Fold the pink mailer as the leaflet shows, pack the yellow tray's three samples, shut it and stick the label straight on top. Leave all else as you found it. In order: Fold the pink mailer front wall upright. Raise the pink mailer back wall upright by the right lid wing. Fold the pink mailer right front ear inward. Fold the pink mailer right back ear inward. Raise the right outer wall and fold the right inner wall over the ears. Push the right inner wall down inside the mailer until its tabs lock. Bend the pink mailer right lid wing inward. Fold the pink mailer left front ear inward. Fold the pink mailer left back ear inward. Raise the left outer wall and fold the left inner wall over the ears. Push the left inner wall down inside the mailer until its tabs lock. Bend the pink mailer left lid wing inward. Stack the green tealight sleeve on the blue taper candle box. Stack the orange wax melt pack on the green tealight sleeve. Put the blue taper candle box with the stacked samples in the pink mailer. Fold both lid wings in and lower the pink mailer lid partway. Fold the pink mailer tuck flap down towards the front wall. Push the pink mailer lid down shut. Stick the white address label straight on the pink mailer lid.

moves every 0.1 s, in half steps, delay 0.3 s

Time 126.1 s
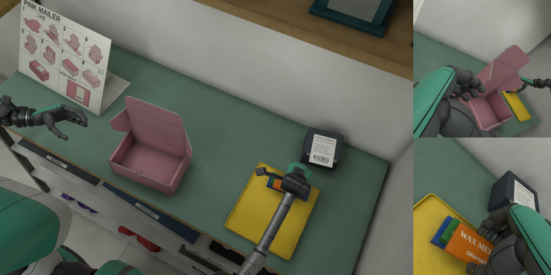C558 R566789388501600500541499591043t515516624i521574626m504575625r487572621l473572609e512754297 L397757421576515437436500423062t515492625i521414626m504415625r488414621l473412609e302751361

hold
hold
R500502500
hold
R500500500
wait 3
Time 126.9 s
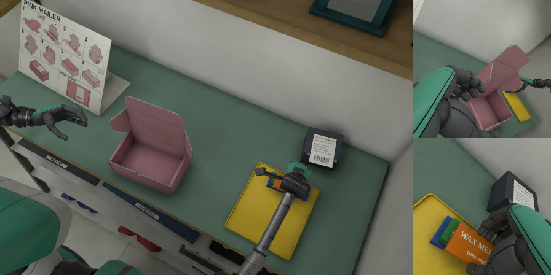C558 R567789388501600500541499591043t515516624i521574626m504575625r487572621l473572609e512754297 L397757422576515437436500423062t515492625i521414626m504415625r488414621l473412609e302751361

Rt499510499i500494499m501496499
R500506498t500503500i500498500m500499500
R498510498500500502500t500499500i500501500m500501500r500501500l500501500
R498510498t500499500i500501500m500502500r500502500l500502500
Rt500499500i500502500m500502500r500503500l500503500
Rt500498500i500502500m500502500r500503501l500503500
Rt500495500i500507500m500505500r500509501l500507500
Rt500491500i500511500m500510500r500516501l500515500
Rt500493500r500518500
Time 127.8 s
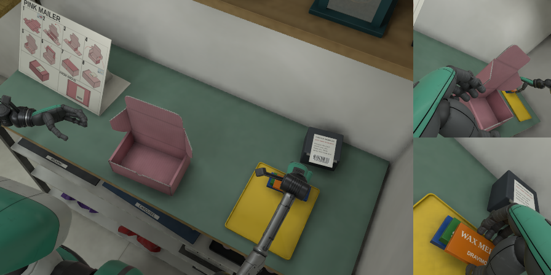C558 R567789388501600501542499591049t515514625i521577626m504577625r487573620l473575609e512754297 L397757421576515437436500423062t515492625i521414626m504415625r488414621l473412609e302751361

Rr500509500
Rt500499500r500501500
hold
hold
hold
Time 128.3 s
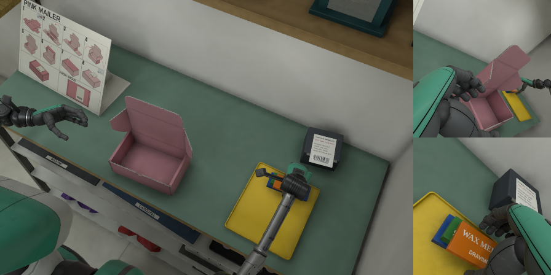C558 R566791388500600500541500591067t515506625i521588626m504587625r487591621l473588609e512755297 L397757422576515437436500423062t515492625i521414626m504415625r488414621l473412609e302751361

R500502500
R500512500
R500522500
R500528500
R500526500
R497516494
R494510485
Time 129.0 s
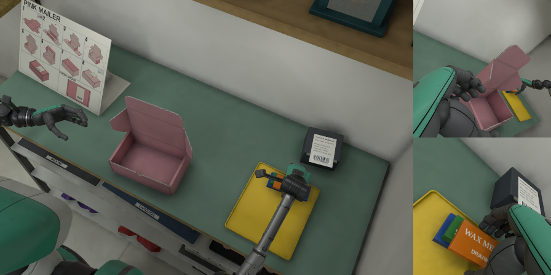C558 R566794388500600500542500591067t515505625i521588626m504587625r487589621l473588609e511756297 L397757422576515437436500423062t515492625i521414626m504415625r488414621l473412609e302751361

R492510481i500499500
R492512481
R494518485
R495524489i500497500m501497501
R497524492m501496501
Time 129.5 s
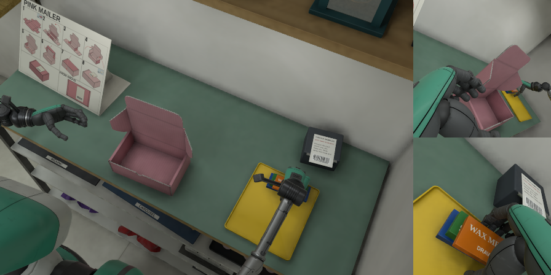C558 R565795386501600501541498591069t514505625i521589626m504590625r487589621l473588609e511757293 L397757422576515437436500423062t515492625i521414626m504415625r488414621l473412609e302751361

Ri500496500m501495501
Ri500495500m500494501
hold
Ri500495500m500493502
R500512498i500495500
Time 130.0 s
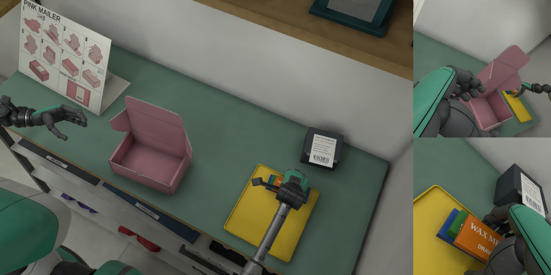C558 R565796385502600503541496591070t514505625i521590625m504591624r487589621l473588609e511758292 L397757421576515437436500423062t515492625i521414626m504415625r488414621l473412609e302751361

R502502502i500495500m500492502
R503498506i500496500m500492501
R505498511i500498500
R503502510i500502500
R503506506i500504500
R502512502m500501500
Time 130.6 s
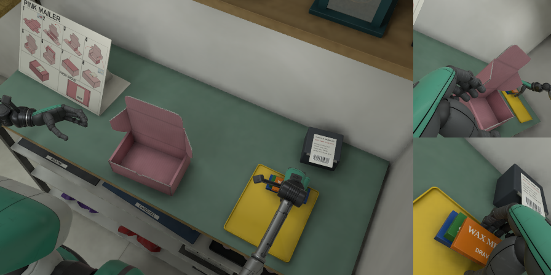C558 R566795387501600501541499591063t514505625i521584625m504584626r487589621l473589609e511757294 L397757422576515437436500423062t515492625i521414626m504415625r488414621l473412609e302751361

R500516498m500503500
R497516492m500505500
R495516487m500506501
R495516487m500505501
R495518489m500504501
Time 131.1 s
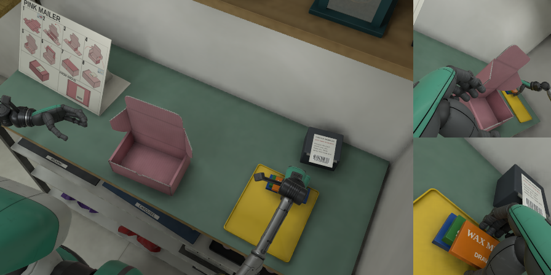C558 R566795387501600501541498591065t515505625i521588625m504583624r487589621l473589609e511757295 L397757421576515437436500423062t515492625i521414626m504415625r488414621l473412609e302751361

R495520491
R497520492m501502502
Ri500498500
Ri500497501
Ri500496501
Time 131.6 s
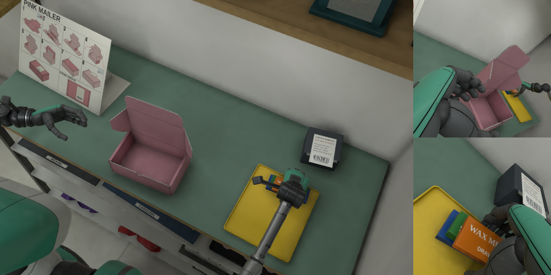C558 R565796386502600502541497591069t515505625i521590625m504589624r487589621l473589609e511758293 L397757421576515437436500423062t515492625i521414626m504415625r488414621l473412609e302751361

Rm500499503
Rt500498500i500498500m500501503r500502500l500503499
R498508498
R500498500m500502502
R502492504
R503488506i500501500
R503490508i500502500m500501500
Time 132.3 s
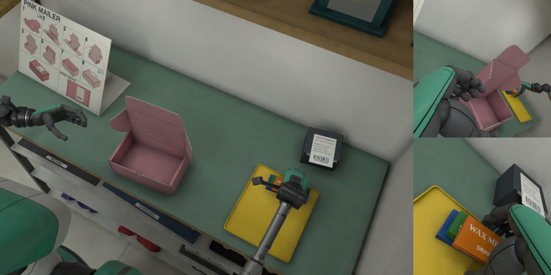C558 R565795385502600502541498591070t514504625i521588626m504590626r487590621l473591609e511757293 L397757421576515437436500423062t515492625i521414626m504415625r488414621l473412609e302751361

R503496508m500500499
R501506506m500499498
R502512502
R500518500
R500518498
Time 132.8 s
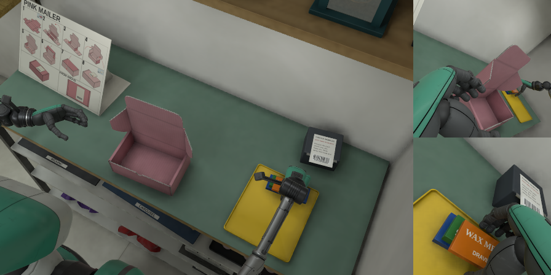C558 R566794387500600500541500591071t514504625i521590626m504591627r487590621l473591608e511756296 L397757422576515437436500423062t515492625i521414626m504415625r488414621l473412609e302751361

R500512498
hold
hold
hold
R498500498t501504500i500495500m500494500r500494500l500495501
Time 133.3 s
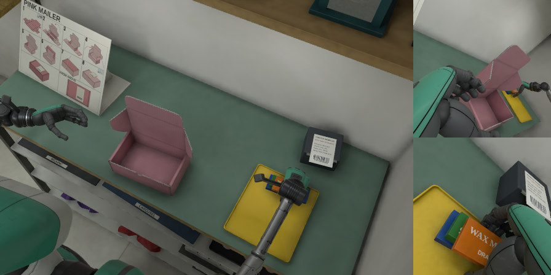C558 R566797387500600500541500591071t514504625i521590626m504590625r487590621l473591608e511757296 L397757422576515437436500423062t515492625i521414626m504415625r488414621l473412609e302751361

R497502494t501510500i500490500m500489500r500488500l500489501
R497504494t500510500i500489500m500492500r500488500l500489500
R498506496t500510500i500489500m500504500r500494500
Rt500499500i500501500m500501500r500499500l499500499
Rt500502500i500500499m500498500r500499500
Rt501508499i499497499m500494499r500498500
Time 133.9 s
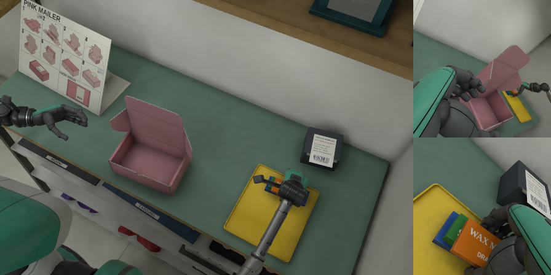C558 R566798386500600500541500591053t515512625i521580626m504581625r487580622l473579610e511757295 L397757422576515437436500423062t515492625i521414626m504415625r488414621l473412609e302751361

Rt501511499i500495500
Rt501514498i500491499m500493499l500499500
Rt500513498i500490499r500497500l500495500
R500500498m500493500
R500486498t500513498l500496500
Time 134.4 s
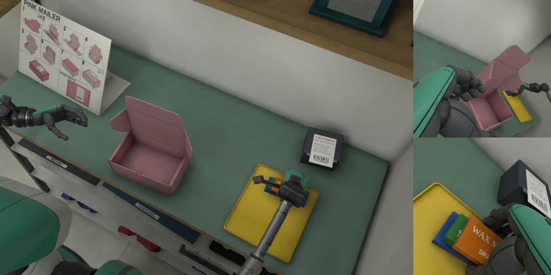C558 R565798386500600500541500591050t515515624i521580625m504580625r487579622l472580609e511757294 L397757422576515437436500423062t515492625i521414626m504415625r488414621l473412609e302751361

R498470498m500495499
R497456494t500514498
R490450485
R485444472
R480440463
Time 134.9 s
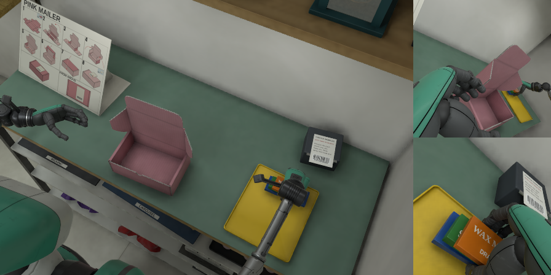C558 R565793386500600500541500591048t515514624i521578625m504578625r487578622l472574609e511757293 L397757422576515437436500423062t515492625i521414626m504415625r488414621l473412609e302751361

R477444457
R473452453
R472462448
R468470442
R467478440
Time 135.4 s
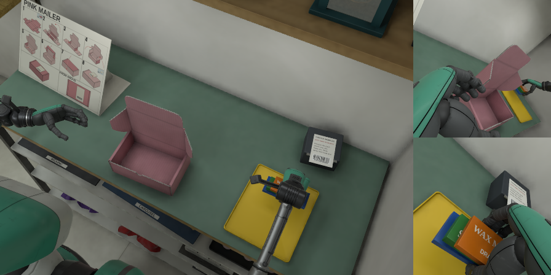C558 R561781377501600500542499591048t515514624i521578625m504578625r487578622l472574609e513756285 L397757422576515437436500423062t515492625i521414626m504415625r488414621l473412609e302751361

R465484438
R465488436
R467490440
R480494461
R494498485
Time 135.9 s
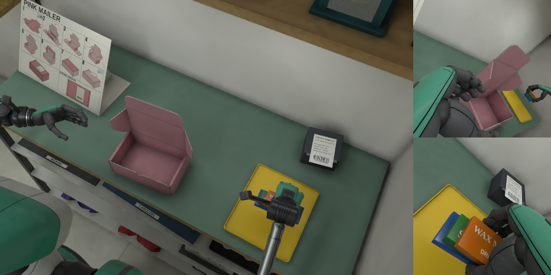C558 R551774361501600500541499591048t515515624i521578625m504578625r487578622l472574609e511757266 L397757422576515437436500423062t515492625i521414626m504415625r488414621l473412609e302751361

R500498498
hold
R494498503 L504500504
R460500518 L519500524498504504500
R424500533 L539502549497510506500
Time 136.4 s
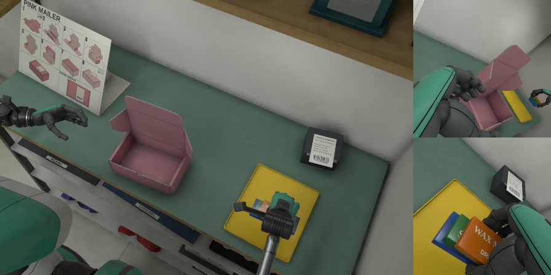C558 R548773356500600500541500591048t515515624i521578625m504578625r487578622l472574609e510757262 L397757422576515437436500423062t515492625i521414626m504415625r488414621l473412609e302751361

R406500544 L551502564497512508500
R404500545 L553504566497512510500
R406500544 L553502562497510510500
R405500541 L553500561497510508500
R405498541 L553500562497510508500
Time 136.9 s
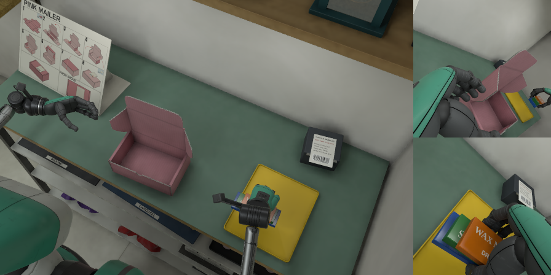C558 R530774364501600500541500591048t515515624i521578625m504578625r487578622l472574609e509760265 L407758433570517431430495429062t515492625i521414626m504415625r488414621l473412609e318753375

R404498543 L550502558497510508500
R404500543t499514498r501497500 L532502536499506506500
R404500543 L511500513
R405498541
R407498542
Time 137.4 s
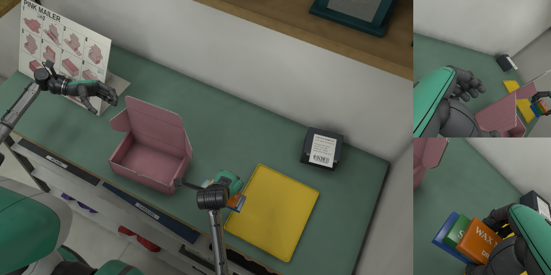C558 R506774375500600500542500591048t515514624i521578625m504578625r487578622l472574609e507764278 L419759447562519424424488436062t515492625i521414626m504415625r488414621l473412609e342746390

R413500542
R417502543
R421500541
R425500542
R427498542
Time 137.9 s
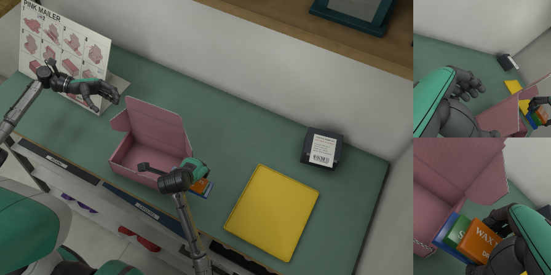C558 R484774385500600500542500591048t515514624i521578625m504578625r488578622l472574609e501768292 L419759448562520424425488435062t515492625i521414626m504415625r488414621l473412609e342746390

R429500542
R431500542
R435500539
R459500523
R485498508
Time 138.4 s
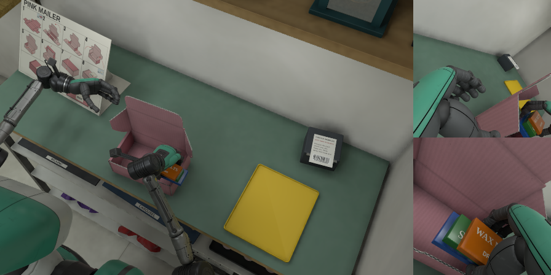C558 R464775397500600500542500591048t515514624i521578625m504578625r488578622l472574609e491769309 L419759448562520424425488435062t515492625i521414626m504415625r488414621l473412609e342746390

hold
hold
R490504519
R476508537e493484529
R470510547e498474536
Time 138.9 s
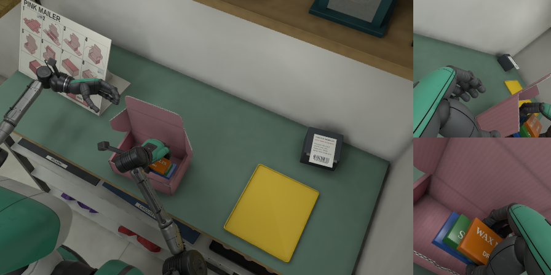C558 R457775401500600500542500591048t515514624i521578625m504578625r488578622l472574609e485769315 L419759448562520424425488435062t515492625i521414626m504415625r488414621l473412609e342746390

R475514543e502474532
R485530528e500490514
R492548513e499508494
R498560504e498516482
R500560500
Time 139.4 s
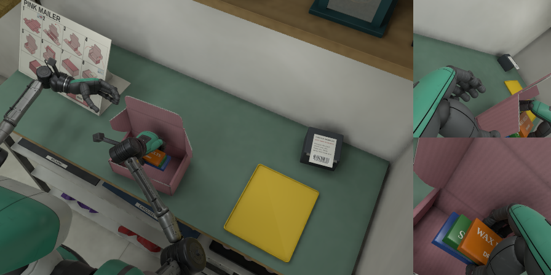C558 R452780411500600500541500591048t515514624i521578625m504578625r488578622l472574609e484764322 L419759448562520424425488435062t515492625i521414626m504415625r488414621l473412609e342746390

R500554498
R500544500
R500532500
R500518500
R500514498
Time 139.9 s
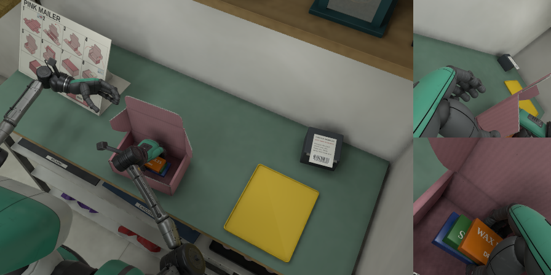C558 R451793411500600500541500591048t515514624i521578625m504578625r488578622l472574609e484767319 L419759448562520424425488435062t515492625i521414626m504415625r488414621l473412609e342746390

R500512498
hold
R500500500
Rt501514498i500493499r499497499
R500500500
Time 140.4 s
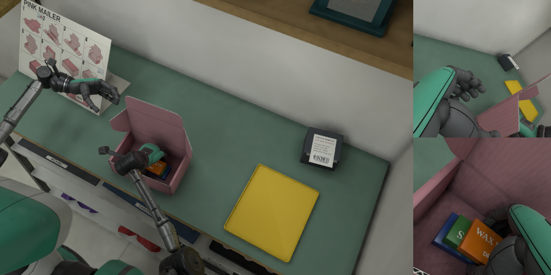C558 R451799411500600500541500591048t515514624i521578625m504578625r488578622l472574609e483769317 L419759448562520424425488435062t515492625i521414626m504415625r488414621l473412609e342746390

Rt500511499i500495500m500497500r500498500
Rt500504500i500498500m500499500r501500500 L498498498
Rt500499500i500501500m500501500r501501500l500501500 L496498496
Rt500499500i500501500m500501500r500501500l500502500 L496500496
R500498500t500499500i500502500m500502500r500502500l500503500 L498500498
R500482500t500498500i500503500m500503500r500503500l500503500
R500462500t500495500i500506500m500506500r500507500l500507500
R500438500l500511500
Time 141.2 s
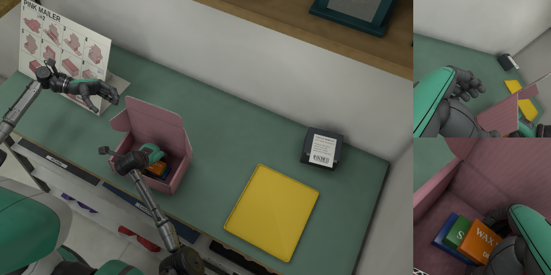C558 R451799411500600500541500591052t515512624i521579625m504579625r488579621l472576609e483769317 L418759447562520424425488435062t515492625i521414626m504415625r488414621l473412609e341746389

R500424496
R501418490502500502500t500499500e510480519
R503424478502500504500e515484510
R509434453503500510500t500501500
R516446429506500517500t500501500
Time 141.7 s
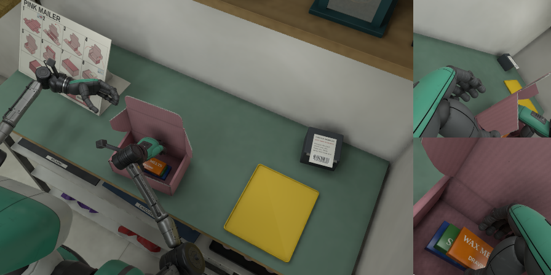C558 R452787411500600500542500591062t515508624i521585625m504585625r488586621l472587609e483767320 L418759447562520424425488435062t515492625i521414626m504415625r488414621l473412609e341746389

R529460423508498521500
R536468430505496525500
R548478447505494529500
R557484462504492533500
R562490469502490534500
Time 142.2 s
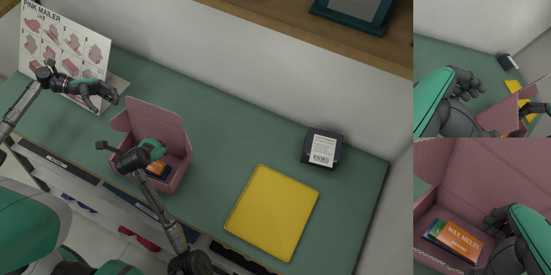C558 R455770397487599506541500591062t515508624i521585625m504585625r488586621l472588609e492768309 L418759447562520424425488435062t515492625i521414626m504415625r488414621l473412609e341746389

R564492471502490536500
R563492473502492536500
R563490473504492537500
R561490475504490535500
R561492479504490535500
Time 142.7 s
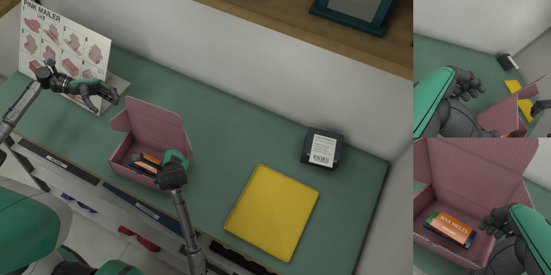C558 R468766388460592507533508594062t515508624i521585625m504585625r488586621l472588609e496771295 L418759447562520424425488435062t515492625i521414626m504415625r488414621l473412609e341746389

R557494491502490534500
R552496502502492532500
R547496515504492533500
R543496525505492531500
R540496539505492531500
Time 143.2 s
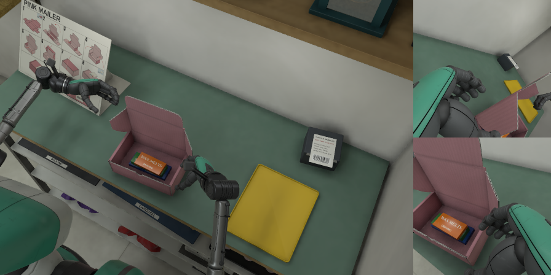C558 R484763383430572504520514597062t515508624i521585625m504585625r488586621l472588609e497771288 L418759447562520424425488435062t515492625i521414626m504415625r488414621l473412609e341746389

R537498549503494529500
R534498554503494529500
R534498554505496529500
R534500554505496529500
R534500554503494527500
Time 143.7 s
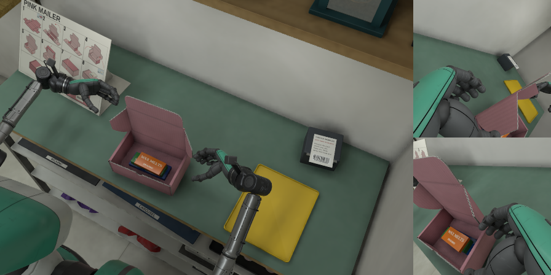C558 R494762392413549501510515598062t515508624i521585625m504585625r488586621l472588609e498767301 L418759447562520424425488435062t515492625i521414626m504415625r488414621l473412609e341746389

R534500554503494527500
R532500550503496527500
R519502530502498516500
R507500511
hold
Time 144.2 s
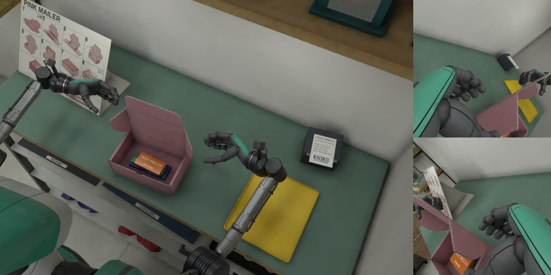C558 R502760405404527498501513599062t515508624i521585625m504585625r488586621l472588609e499758316 L418759447562520424425488435062t515492625i521414626m504415625r488414621l473412609e341746389

hold
R477500509t500503500i500497500m500497500r500497500l501497500 L519498490t500499500i500502500m500503501r500503500l500503500
R456500519502500498500t500505500i500495500m500495500r500495500l501494500 L538500482504500498500t500497500i500504500m500505501r500505500l500505500
R443502522504500498500t500505500i500495500m500495500r500495500l500495500 L547500475i500504500m500505500r500505500
R445500520506500499500t500504500i500495500m500495500r500495500l500495500 L545500475504500498500t500496500i500505500m500506500r500505500l499504500e499510494
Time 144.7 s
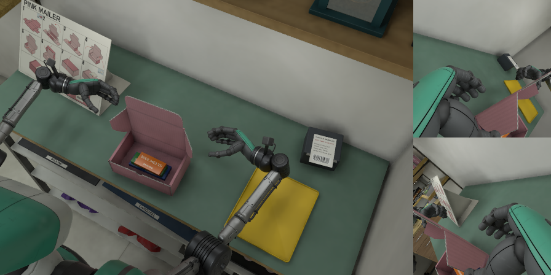C558 R505760409402520497499512599062t515508624i521585625m504585625r488586621l472588609e500753321 L419759447562520424425488435062t515492625i521415626m504415625r488414621l473412609e341747389

R445500510t500504500i500495500m500495500r500495500l500495500 L540498466t500497500i500505500m500506500r500505500l500504500
R443500502t500504500i500495500m500495500r500495500l500495500 L535500460t500496500i500505500m500506500r500505500l500504500
R444500496t500504500i500495500m500495500r500495500l500495500 L533500456t500496500i500505500m500506500r500505500l500504500
R448498498t500504500i500495500m500495500r500495500l500495500 L531498459t500496500i500506500m500506500r500505500l500504500
R459498503t500504500i500495500m500495500r500495500l500495500 L529498473t500495500i500506500m500506500r500505500l500504500
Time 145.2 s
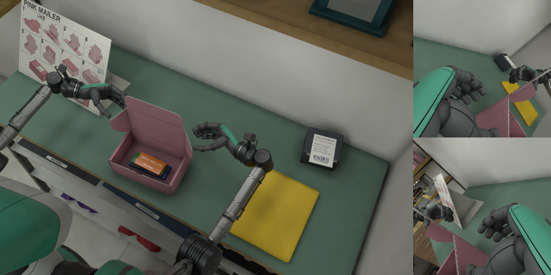C558 R492760413402522497499508600049t515514624i521578625m504578625r488579622l473580609e494759321 L429759441562522425424491435050t515487625i521421626m504423626r488421621l473419609e341750388

R470498513t500505500i500495500m500495500r500495500l500495500e494504497 L530500485t500495500i500506500m500500499r500505500l500504500
R476498515t501500500i500495500m500495500r500495500l500495500e502498500 L529500491t500494500i500506500r500505500l500505500
R482498514i500495500m500495500r500495500l500495500e504498500 L527498493t500493499i500506499m500497500r500505500l500505500
R484500512i500495500m500495500r500495500l500495500e500498502 L521498494t500494499i500502499m500501500r500505500l500507500
R485498510i500495500m500495500r500495500l500495500 L517498496t501490498i500502499m500503500
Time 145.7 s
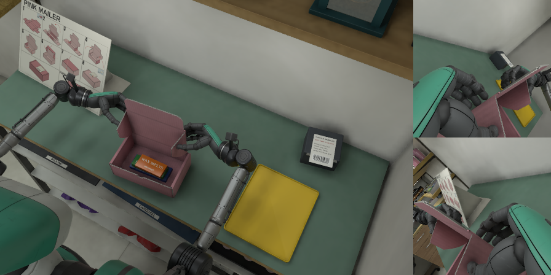C558 R480760414402522497499508600036t514519624i521570625m504570625r488571622l473572609e489765318 L437759432562522425424491435038t515484625i521430626m504431625r488429621l473426609e339753385

R487498511i500495500m500495500r500495500l500495500 L514498498
R487498509i500495500m500495500r500495500l500495500 L516498498i500502500m500503500l500502500
R489498509i500495500m500495500r500495500l500495500 L515498496502500498500i500503500l500502500
R491500507502500498500i500495500m500495500r500495500l500495500 L513500495t500493499i500504500
R494502501506502497500i500494500m500495500r500495500l500495500 L507500493506500497500
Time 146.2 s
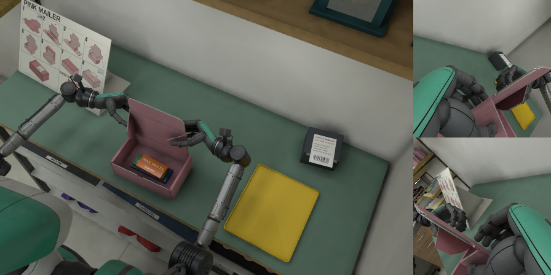C558 R476760417402522497499509600030t514516624i521561625m504561625r488562622l472563609e489764320 L443759432562522425425491435032t515480624i521434625m504432625r488434622l473434609e343753386

R493502495511502495500i500494500m500495500r500495500l500495500 L501502488511502495500m500501500l500501500
R489504487517500492500i500500499m500495500r500495500l500496500 L496504481517502492500t500492499i500501500
R486506478525500489500t501513499i499497498m500499499r500495500l500496500 L493504475525500489500
R485508474530500485500t501521497i499493497m500498498e494526465 L491506471530500487500
R485512472532500486500t501524495i499490496m500496496e501524460 L492508469534502486500
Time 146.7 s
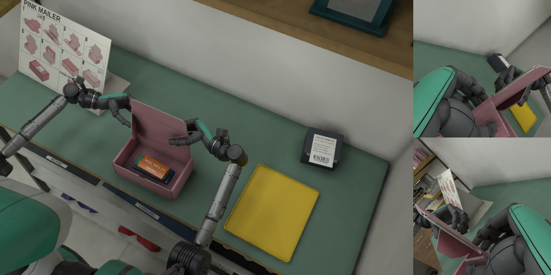C558 R474760418403523499500504600025t515514624i521555626m504555626r488555622l472555609e488765319 L444759431563524426424496435030t515480624i521436625m504433625r488436621l473436609e343754385

R485514472532498486500t499516497i499489496m500494497r501495498e496524461 L492512469534502484500
R485518472532498484500t499512498i499486495m500492497l500497500e488526466 L492514469534502484500
R485522474534498484500r501495497e482526468 L491516471534502486500
R485526474534498484500t498510498 L493518471536502486500t497494499
R487530476530496485500r500496498 L493520471534502486500e485522470
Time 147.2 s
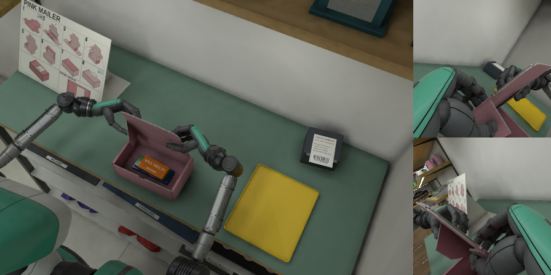C558 R471761412406534507500478597010t516529622i521555625m504554625r488551622l472552609e487771310 L441760425567534434426522437028t516478624i521437624m504434625r488436621l473437609e337760379

R488532479528496485500 L495522475532502486500e487522470
R490530483526496487500 L496522479528500487500t499491499i500501501m500502500l500501500
R493530487521496488500e494510481 L498518486525500489500l500502500
R493528489519496490500e506504479 L497516490523500491500i500502500m500502500l500502500
R495526491515498490500 L499514490519502492500t499491499i500503500m500502500l500503500
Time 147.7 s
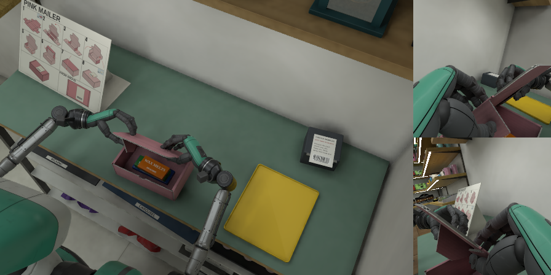C558 R468765405413544521494447585009t516529623i520553626m504553625r487550622l472549609e481778301 L438765417572544447431552449027t515478624i521437624m504434625r488436621l473437609e332767370

R496522496509498493500 L501510494511502495500t499491498m500502500
R498516500t498510498m501492496r501494497 Lt499490498i501503500m500502500l500502500
hold
hold
hold
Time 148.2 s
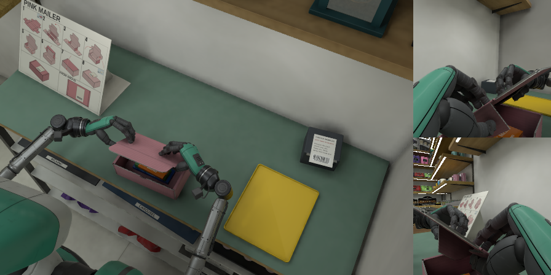C558 R467768403416546528490435576009t515529623i520553625m503553626r487551622l472549609e481779298 L437768415575547453435563458022t514476625i520440625m504437625r488436621l473440609e332770366

hold
Rt497510497
Lt500494499i500501500
Lt500498500
Lt500501500i500499500m500499500r500499500l500499500
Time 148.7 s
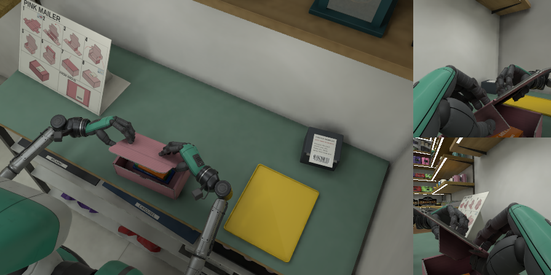C558 R467768403415545528490435575009t515528623i520553625m504553625r487550622l472549609e481779298 L437768415575546453435563458021t514475625i521440625m504438625r488436621l473441609e332770366

L500500502t500501500i500498500m500498500l500498500
L493502505r500499500
L474500517r500499500
L455498527
L444496532500498502500t500497499
L446492530502496504500t500497499i500498500m500499500l500499500
